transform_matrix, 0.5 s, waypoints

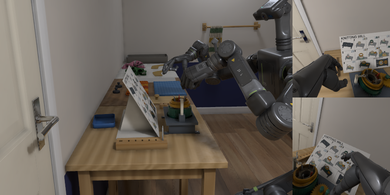R 539 -109 228, 26 42 -87, 91 19 37, 96, tips 15 -12 123, 24 105 124, 6 106 125, -10 40 66, -22 39 60. L 496 184 235, 18 -50 -85, -97 -24 -6, 18, tips 15 -24 124, 15 -70 125, 6 -43 74, -10 -40 66, -22 -39 60. Base. Camera 613 1304 498, 5 -96 -26, -100 -5 -2
right matrix: -0.322 0.910 0.261 0.539 0.886 0.192 0.423 -0.109 0.335 0.367 -0.868 0.228; gripper: 0.096; thumb: 0.015 -0.012 0.123; index: 0.024 0.105 0.124; middle: 0.006 0.106 0.125; ring: -0.010 0.040 0.066; little: -0.022 0.039 0.060
left matrix: 0.175 -0.968 0.179 0.496 -0.831 -0.243 -0.501 0.184 0.529 -0.061 -0.847 0.235; gripper: 0.018; thumb: 0.015 -0.024 0.124; index: 0.015 -0.070 0.125; middle: 0.006 -0.043 0.074; ring: -0.010 -0.040 0.066; little: -0.022 -0.039 0.060
base: 0.000 0.000 0.000

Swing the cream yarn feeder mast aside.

right matrix: -0.389 0.878 0.279 0.574 0.916 0.339 0.214 -0.057 0.093 0.339 -0.936 0.206; index: 0.023 0.106 0.124; little: -0.021 0.039 0.059
left matrix: 0.043 -0.993 0.110 0.514 -0.927 -0.081 -0.367 0.137 0.374 -0.086 -0.924 0.196; gripper: 0.016; thumb: 0.015 -0.025 0.124; little: -0.021 -0.039 0.059
